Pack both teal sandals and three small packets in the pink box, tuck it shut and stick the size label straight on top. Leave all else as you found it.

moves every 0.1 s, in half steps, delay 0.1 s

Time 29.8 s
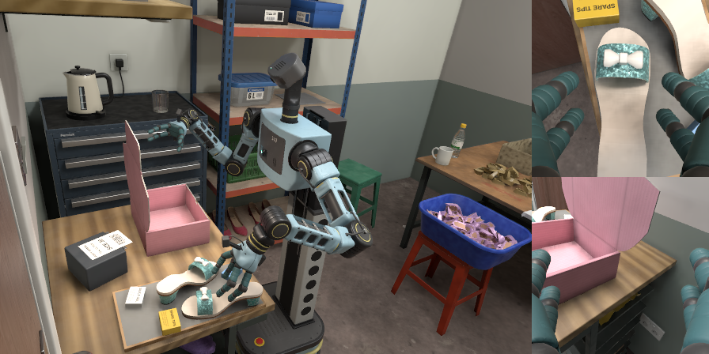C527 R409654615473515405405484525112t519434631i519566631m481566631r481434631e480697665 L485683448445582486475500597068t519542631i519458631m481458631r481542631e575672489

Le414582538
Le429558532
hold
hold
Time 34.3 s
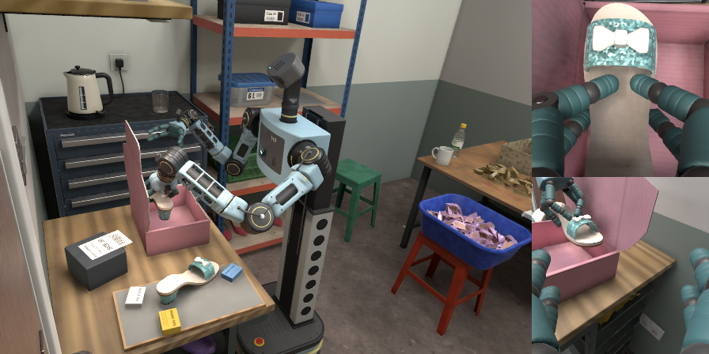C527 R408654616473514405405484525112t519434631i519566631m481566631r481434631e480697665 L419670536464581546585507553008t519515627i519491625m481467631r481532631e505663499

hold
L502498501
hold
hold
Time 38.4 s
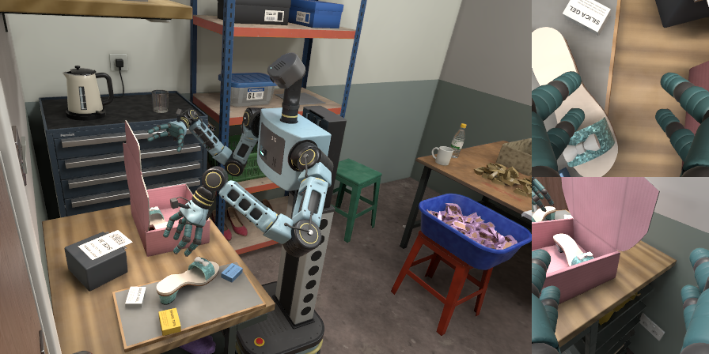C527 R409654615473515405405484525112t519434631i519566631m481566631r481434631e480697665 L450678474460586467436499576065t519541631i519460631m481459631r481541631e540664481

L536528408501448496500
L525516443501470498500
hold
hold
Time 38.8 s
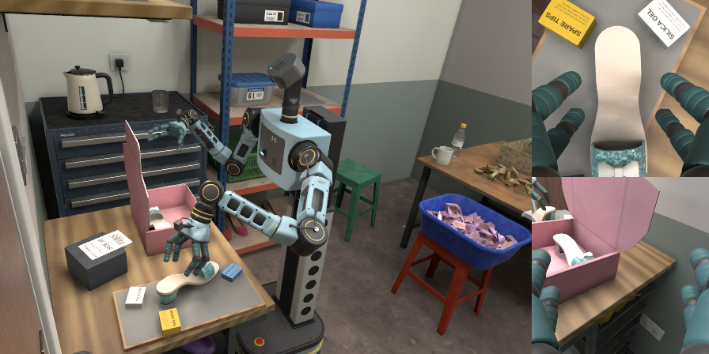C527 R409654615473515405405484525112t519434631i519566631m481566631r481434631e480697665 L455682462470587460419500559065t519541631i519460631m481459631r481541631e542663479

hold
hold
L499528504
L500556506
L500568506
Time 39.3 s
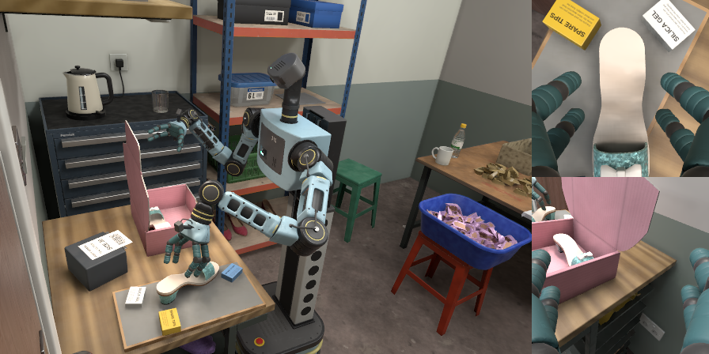C527 R409654615473515405405484525112t519434631i519566631m481566631r481434631e480697665 L454684462470586459419500559065t519541631i519460631m481459631r481541631e543664480

L501556504
L502532501
hold
hold
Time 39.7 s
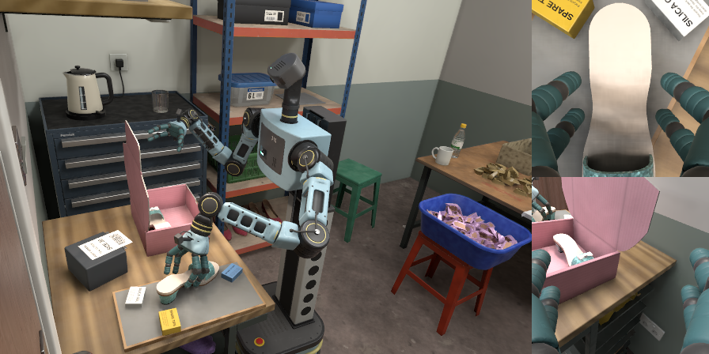C527 R409654615473515405405484525112t519434631i519566631m481566631r481434631e480697665 L454693462470586459419500559065t519541631i519460631m481459631r481541631e545665481

hold
L501500502t500494500i500506500m500506500r500494500
Lt500487500i500512500m500512500r500488500
Lm500512500r500488500
L502498501t500488500i500512500m500512500r500488500
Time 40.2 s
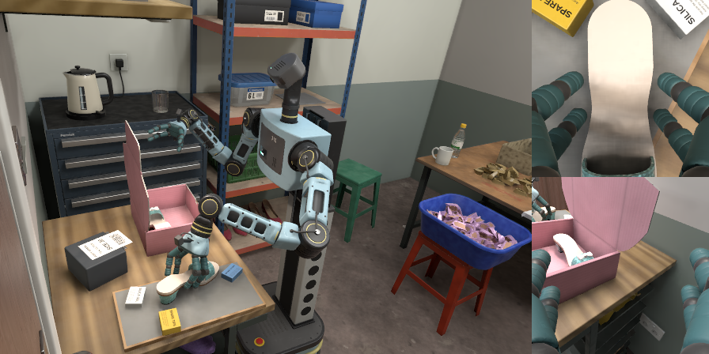C527 R409654615473515405405484525112t519434631i519566631m481566631r481434631e480697665 L454694462470586459419500559056t519536631i519464631m481463631r481537631e545666481

Lt500499500i500505500m500501500r500499500
L502496501t500495499i500510498m500510498r500491498
L502484501t500489497i500519495m500519496r500482496
L503468505500504500500t500484496i500525492m500526493r500474493
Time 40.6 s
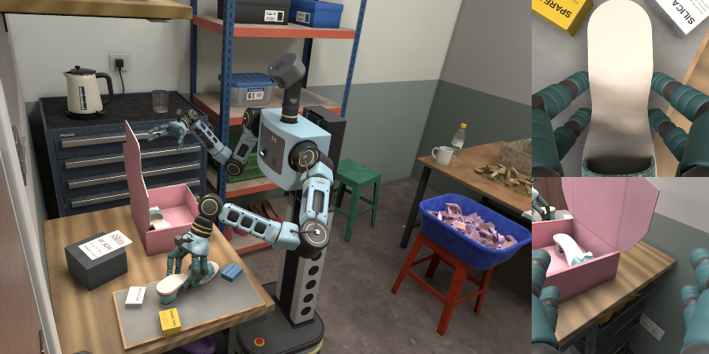C527 R409654615473515405405484525112t519434631i519566631m481566631r481434631e480697665 L454694462470586459419500559045t519531631i519469632m481467631r481533631e545666481

L503448528500516500500r500475493
L503436557500532500500
L500426589500550500500i500523493m500524494
L494422610500566500500
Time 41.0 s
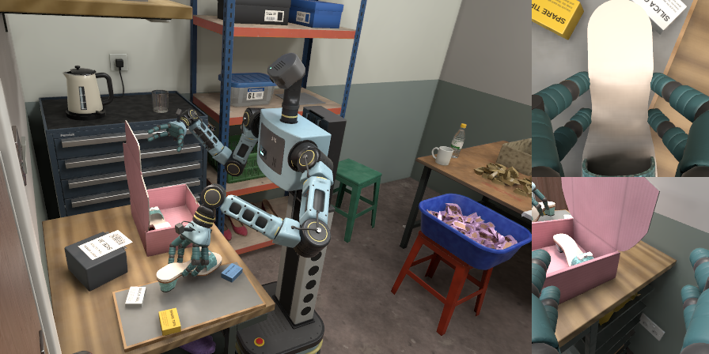C527 R409654615473515405405484525112t519434631i519566631m481566631r481434631e480697665 L454684470464586464429500571044t518530631i519470631m481468631r481532631e545663479

L489424621500580500500e484490498
L484428624500588500500e473494501
L478436623502590501500
L475442620502592501500
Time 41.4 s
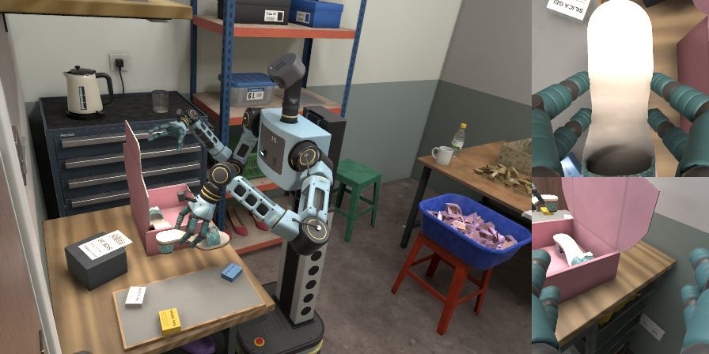C527 R409654615473515405405484525112t519434631i519566631m481566631r481434631e480697665 L451671491452586485471501596044t518530631i519470631m481468631r481532631e541661479

L473448619502592501500
L469454618502592501500
L466462621502592501500
L461470624502592501500e409498535
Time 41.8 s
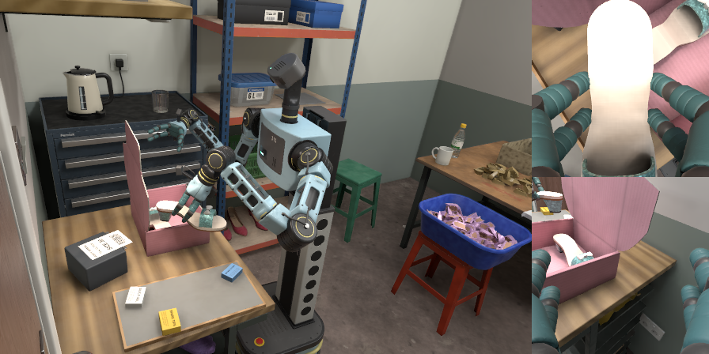C527 R409654615473515405405484525112t519434631i519566631m481566631r481434631e480697665 L447664509450586508517500598044t518530631i519470631m481468631r481532631e534660480

L455482629502592501500e402498545
L452494632502592501500e399498555
L450514631502586501500e406500561
L455530624502576501500
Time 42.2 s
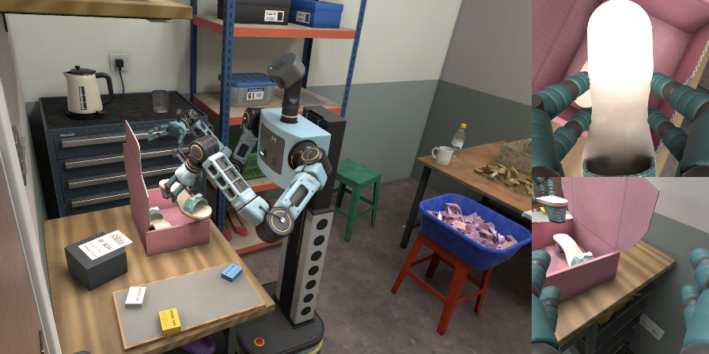C527 R408654615473515405405484525112t519434631i519566631m481566631r481434631e480697665 L439662531463587533566499575044t518530631i519470631m481468631r481532631e518660487

L462542604501560502500
L471546579501544502500
L484534548499526502500
L494518521
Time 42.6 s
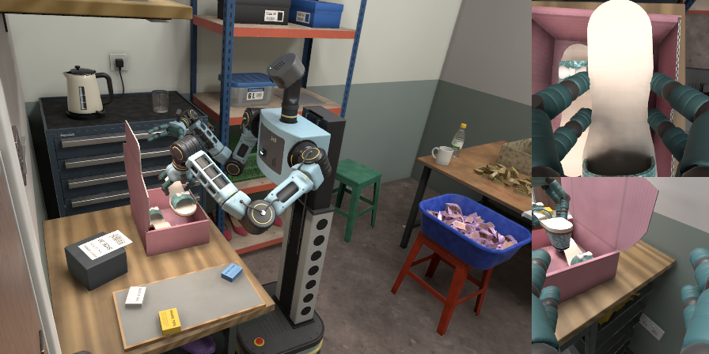C527 R408654615473514405405484525112t519434631i519566631m481566631r481434631e480697665 L432670550477586545588499547044t518530631i519470631m481468631r481532631e505661497

L500504506500504500500
hold
hold
L502518499
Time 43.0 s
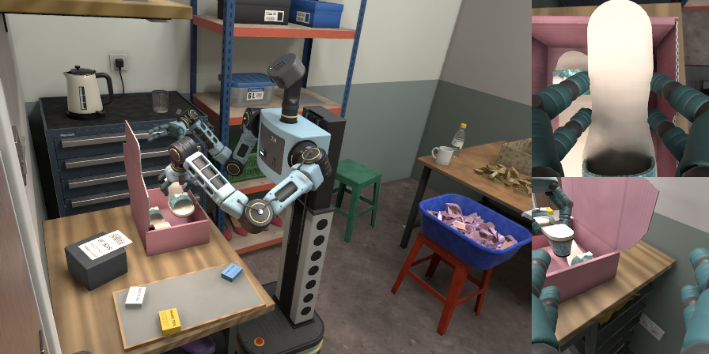C527 R408654615473514405405484525112t519434631i519566631m481566631r481434631e480697665 L432670550478586545589499545044t518530631i519470631m481468631r481532631e505661498

L502540499
L502572499
L504590499
L504594499
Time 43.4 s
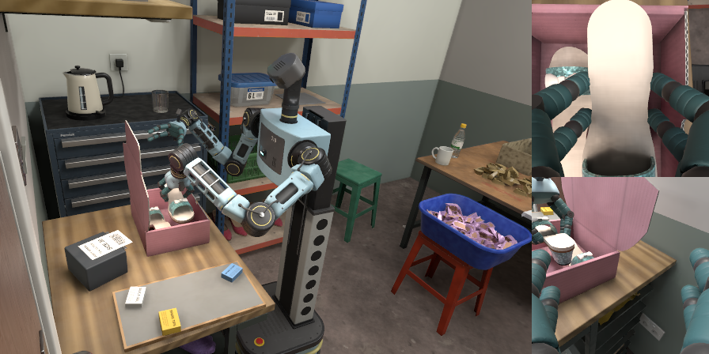C527 R408654615473514405405484525112t519434631i519566631m481566631r481434631e480697665 L431678550478586545589499545044t518530631i519470631m481468631r481532631e507663498

L504584499
L504566499e521530508
L504548499
L504528501
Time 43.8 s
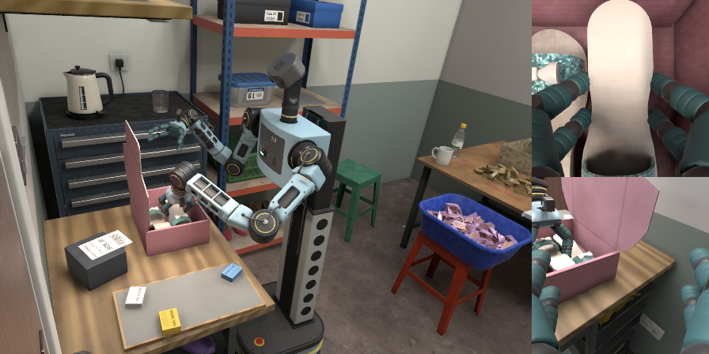C527 R408654615473515405405484525112t519434631i519566631m481566631r481434631e480697665 L432693550478586545589499545044t518530631i519470631m481468631r481532631e511669498

L502516499
hold
hold
hold
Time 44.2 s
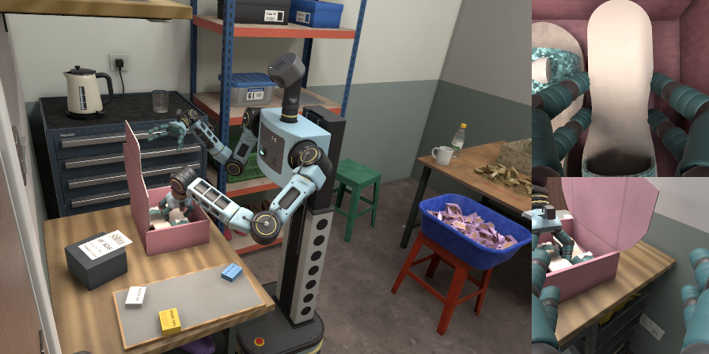C527 R408654615473514405405484525112t519434631i519566631m481566631r481434631e480697665 L432696550478586545589499545044t518530631i519470631m481468631r481532631e512671499

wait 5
L504496499t500492499i500512498m500512498r500488498
L504492499t500501500i500501500m500501500r500501500
L502476499t500502500i500498500m500498500r500502500
L504456495t500504500i500496500m500496500r500504500
L508434471t500509500i500490500m500491500r500508500
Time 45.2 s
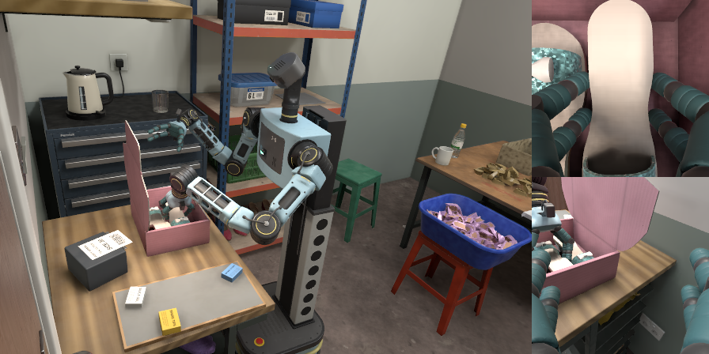C527 R408654615473514405405484525112t519434631i519566631m481566631r481434631e480697665 L432694550478586545589499545048t518532631i519468632m481466631r481534631e512671498

L516422442499498502500t500509500r500508500
L529418406501484502500t500506500i500494500m500496500r500504500
L536420381503468503500
L540430364505450505500m500501500e575484442
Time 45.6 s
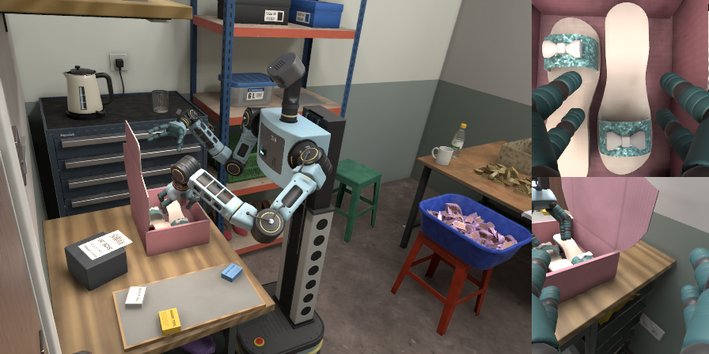C527 R408654615473514405404484525112t519434631i519566631m481566631r481434631e480697665 L435679537473586544585500552064t518540631i519460632m481459631r481541631e516665491

L541444356504436507500e588490446
L534464350504424507500
L525482345504416507500
L510502345504414509500
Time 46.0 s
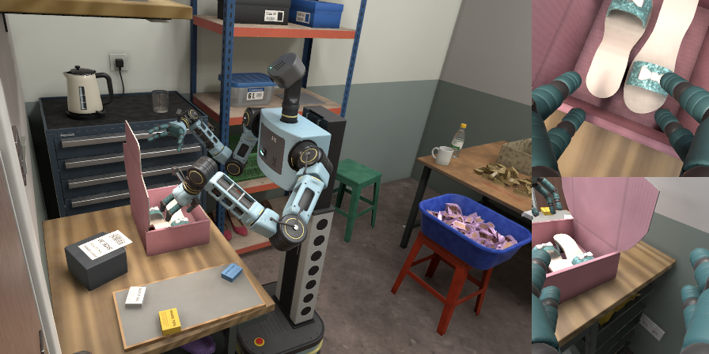C527 R409654615473514405404484525112t519434631i519566631m481566631r481434631e480697665 L440672511453583531557501582064t518540631i519460632m481459631r481540631e532663482

L496518345504414509500
L482534350504420509500
L469542352504426509500
L458550355502440507500
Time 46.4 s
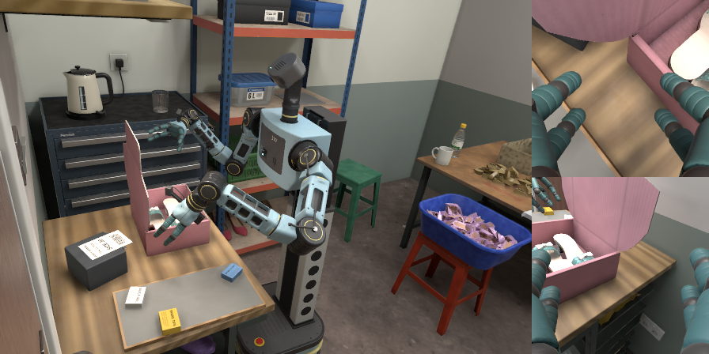C527 R409654615473514405405484525112t519434631i519566631m481566631r481434631e480697665 L439675488441580510517500598064t518540631i519460632m481459631r481540631e541662480

L450552359500456506500
L445552364499474504500e446508516
L445550372
L447544392
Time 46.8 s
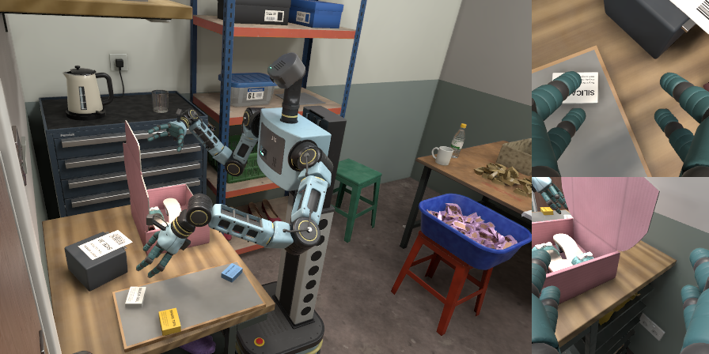C527 R409654615473515405405484525112t519434631i519566631m481566631r481434631e480697665 L428684460438578497493499600064t518540631i519460632m481459631r481540631e534664482

L457536415
L472522451
hold
L497502495
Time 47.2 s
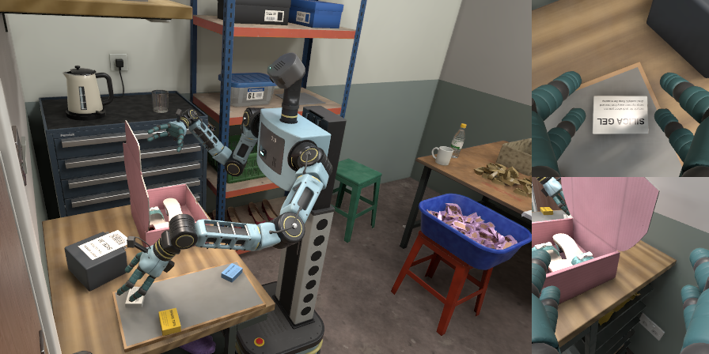C527 R408654615473515405405484525112t519434631i519566631m481566631r481434631e480697665 L423689449438578496492499600064t518540631i519460632m481459631r481540631e525661484

L502500501498500499500
hold
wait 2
L501498502
hold
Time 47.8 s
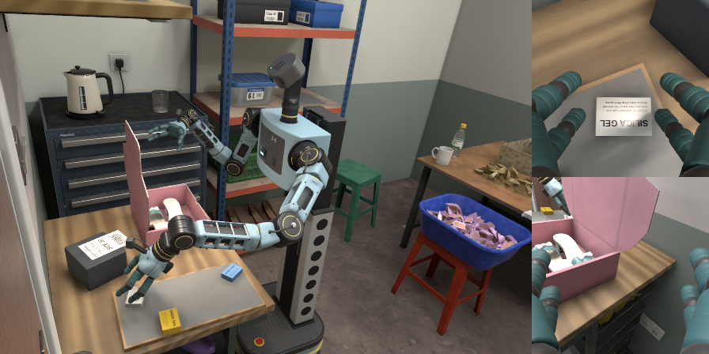C527 R409654615473515405405484525112t519434631i519566631m481566631r481434631e480697665 L423689449438578495492500600064t518540631i519460632m481459631r481540631e525661484

L499498502
L499498502
hold
hold
L505520505t500506500i500494500m500494500r500506500
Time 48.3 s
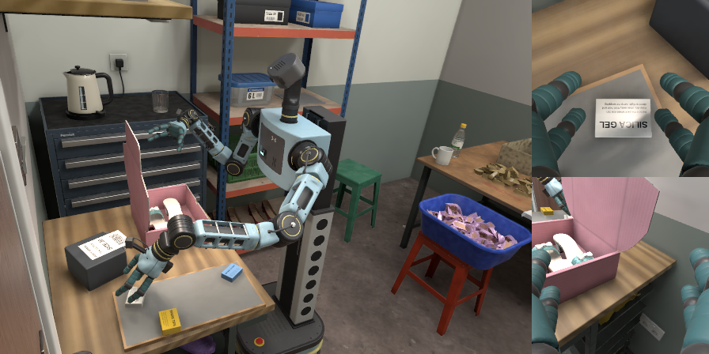C527 R409654615473515405405484525112t519434631i519566631m481566631r481434631e480697665 L422689449438578495492500600064t518540631i519460632m481459631r481540631e525661484

L506540508500498500500
L506548508
L503540505
L501524502t500501500
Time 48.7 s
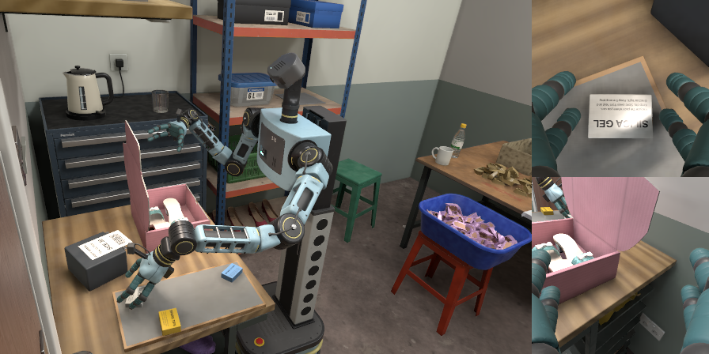C527 R409654615473515405405484525112t519434631i519566631m481566631r481434631e480697665 L423696450438578495491500600075t518546631i519454632m481454631r481546631e526664485

hold
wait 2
Lr500501500
Lt500494500i500505500m500505500r500495500
L502498501t500488500i500511500m500511500r500489500
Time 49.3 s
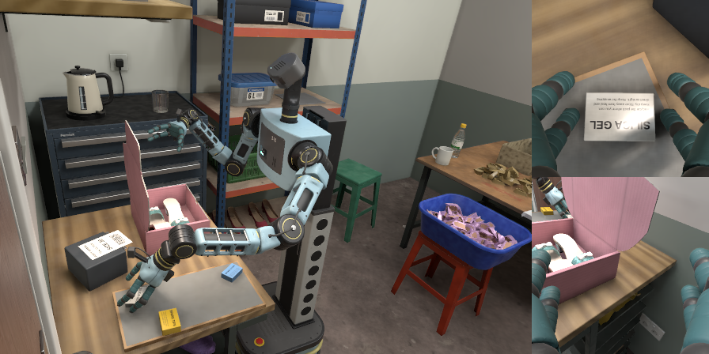C527 R409654615473515405405484525112t519434631i519566631m481566631r481434631e480697665 L423698450438578495491500600076t518547631i519454632m481454631r481546631e526664485

L502496501t500488500
Lt500488500i500511500m500511500r500489500
Lt500488500i500511500
Lt500499500i500504500m500501500r500499500
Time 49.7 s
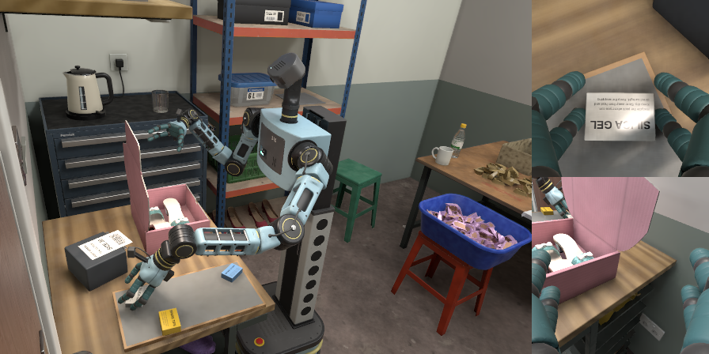C527 R409654615473515405405484525112t519434631i519566631m481566631r481434631e480697665 L423697450438578495491500600054t518534631i519464632m481461632r481538632e526664485

L501494502t500500499i500503499m500506499r500494499
L501480502t500498499i500506498m500512498r500488498
L506462508t500494499i500509498m500515498r500485498
L524446534t500495499i500508498
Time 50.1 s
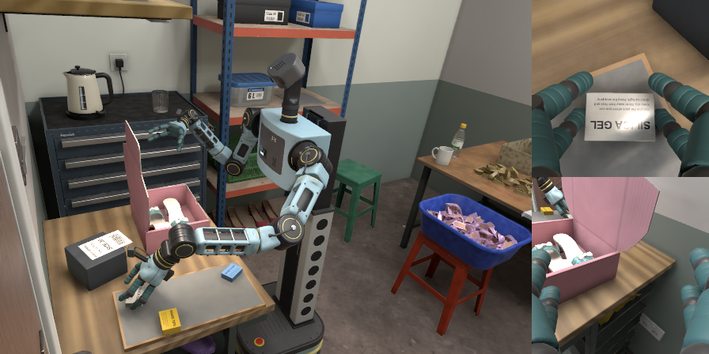C527 R409654615473515405405484525112t519434631i519566631m481566631r481434631e480697665 L422696450438578495491500600041t518529630i519472631m481462631r481538631e526663484

L545438562500504500500
L563432593500518500500e572508481
L575430610500538500500
L573428624502556501500
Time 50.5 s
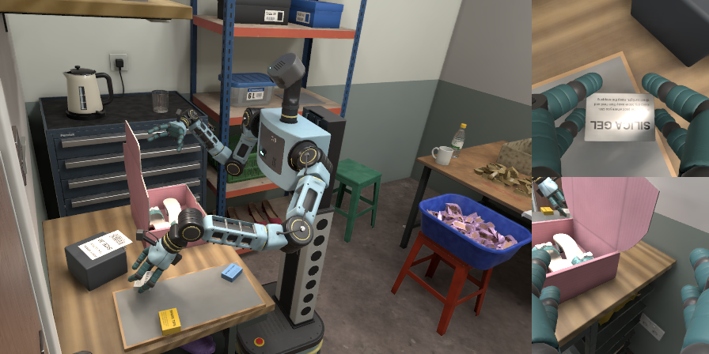C527 R409654615473514405404484525112t519434631i519566631m481566631r481434631e480697665 L428687458438578496494500600031t518525630i519478629m481463631r481537631e534663482

L567430631502568499500
L555436638502576499500
L540444646502580499500
L513460651502582499500
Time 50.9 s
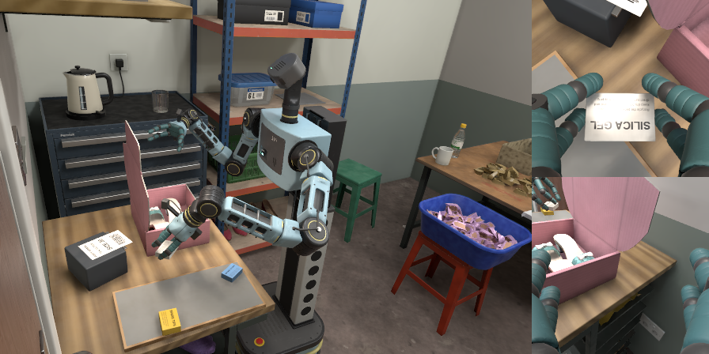C527 R409654615473514405405484525112t519434631i519566631m481566631r481434631e480697665 L440675480440578517528501596031t518525630i519478629m481463631r481537631e543662479

L490480655502580499500
L461510651502576499500e397520540
L442536639502568501500
L436558615502552501500
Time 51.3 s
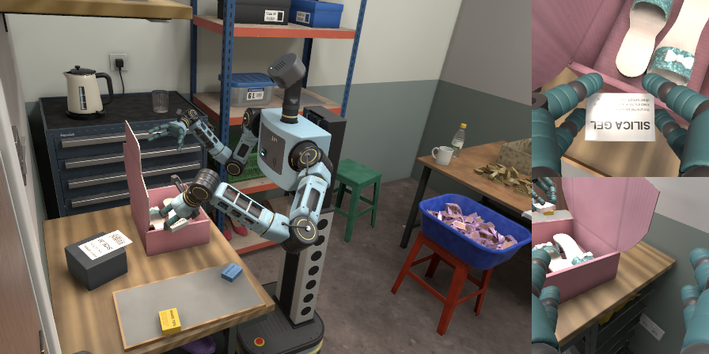C527 R409654615473515405405484525112t519434631i519566631m481566631r481434631e480697665 L440671506455578543568500573031t518525630i519478629m481463631r481537631e533663482

L446570587502534501500
L467568551500518500500
L485558523
L498536506
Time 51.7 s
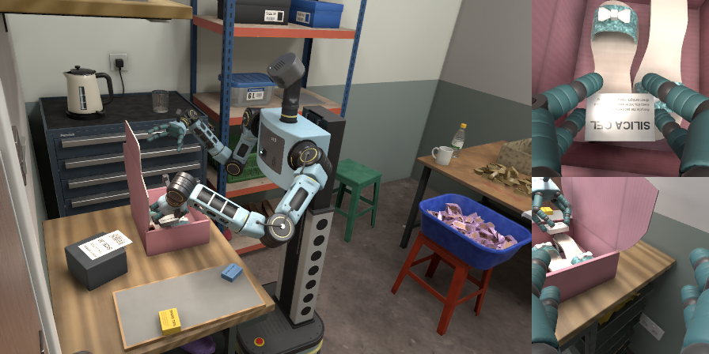C527 R408654615473515405405484525112t519434631i519566631m481566631r481434631e480697665 L429683524468578553585499553031t518525630i519478629m481463631r481537631e519667490

hold
hold
hold
hold
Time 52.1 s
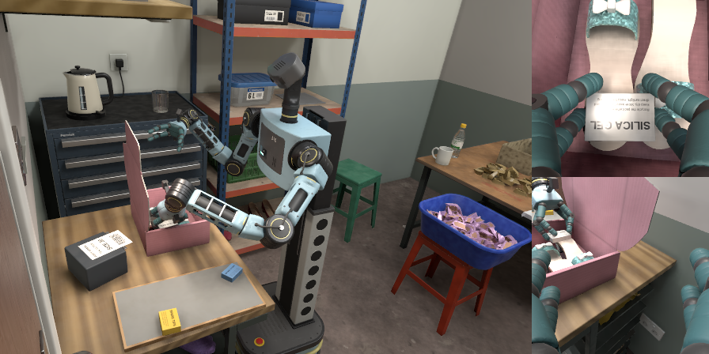C527 R409654615473515405405484525112t519434631i519566631m481566631r481434631e480697665 L429686524467578553585499553031t518525630i519478629m481463631r481537631e520668490

hold
hold
L502500499
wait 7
L502496501
L502492499t500503501i500496501m500511499r500489499
L505476497t500512502i500486502m500501500r500499500
L509458490500498500500t500520501i500477502m500493500r500508500
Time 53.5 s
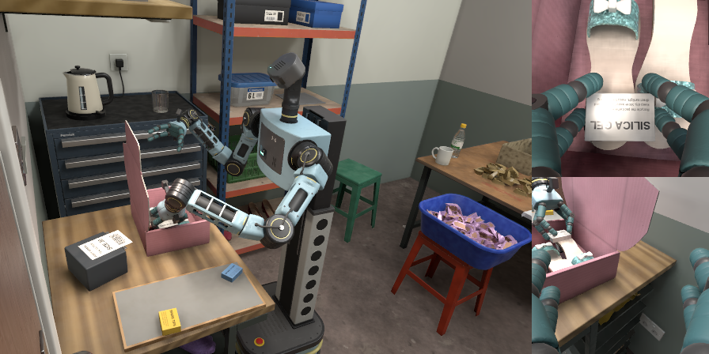C527 R409654615473515405405484525112t519434631i519566631m481566631r481434631e480697665 L429686524467578553585499553031t518525630i519478629m481462631r481537631e520668490

L524438467500488500500t500519501i500478501m500491500r500510500
L541426437500474500500t500512500m500490500r500510500
L557430400500448500500m500494500r500505500e575484455
L566444375500426500500m500498500
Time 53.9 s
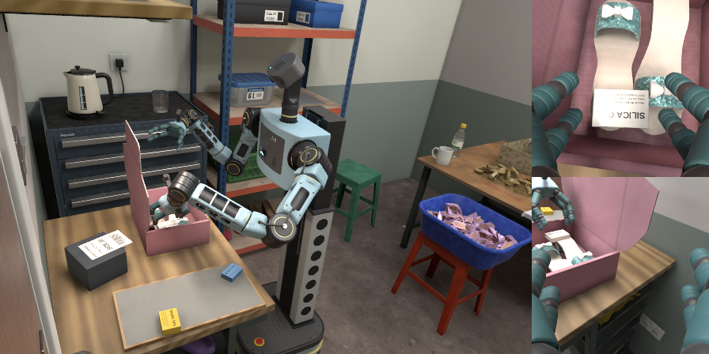C527 R408654615473514405404484525112t519434631i519566631m481566631r481434631e480697665 L432677519464578551581499558074t518546631i519456631m481455631r481546631e523665487

L567468359500412500500
L561488351500408500500
L551508348499408498500
L545522348499408498500
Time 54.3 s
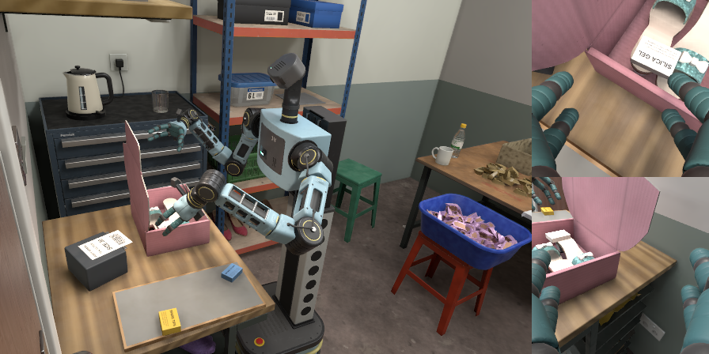C527 R409654615473514405404484525112t519434631i519566631m481566631r481434631e480697665 L442670495444578529545499589078t518547631i519453631m481453631r481547631e542662479

L535532348499410498500e562488495
L529540346498414499500
L521546346498420499500
L516552347498430499500
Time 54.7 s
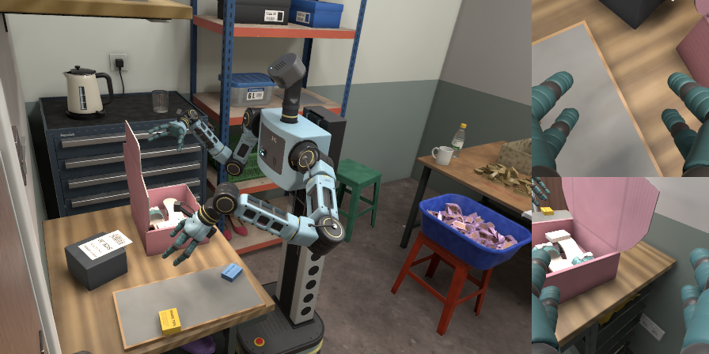C527 R409654615473514405405483525112t519434631i519566631m481566631r481434631e480697665 L449675468438579497494499600078t518547631i519453631m481453631r481547631e554659477

L509556349499450498500
L503556355499472498500
L500550375
L499540400496496499500
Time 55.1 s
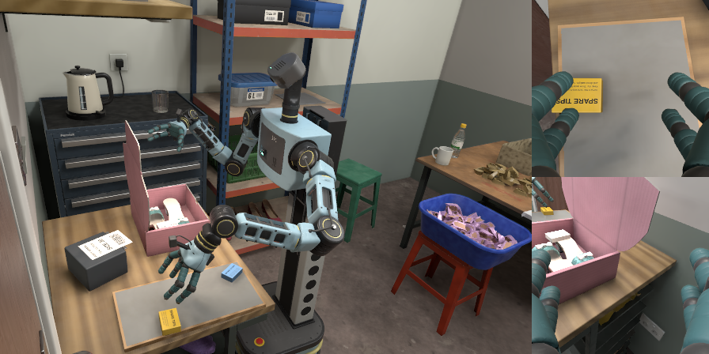C527 R409654615473515405405484525112t519434631i519566631m481566631r481434631e480697665 L451685438444579477461499592078t518547631i519453631m481453631r481547631e550660478

L498524439
L499512473
hold
hold
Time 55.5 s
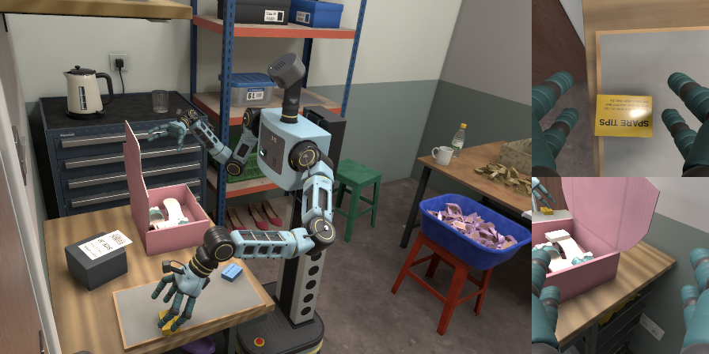C527 R409654615473515405405484525112t519434631i519566631m481566631r481434631e480697665 L450689428444579476460500592078t518547631i519453631m481453631r481547631e547660478

hold
hold
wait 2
L499498504
hold
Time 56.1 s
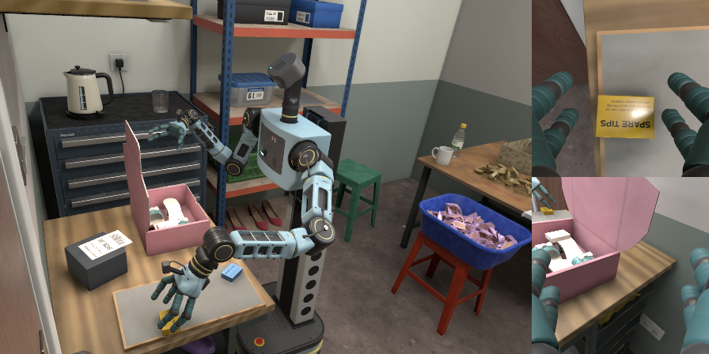C527 R409654615473515405405484525112t519434631i519566631m481566631r481434631e480697665 L450689428444579476460500592078t518547631i519453631m481453631r481547631e547660478

hold
hold
L502520507500502500500
L503538513500504500500
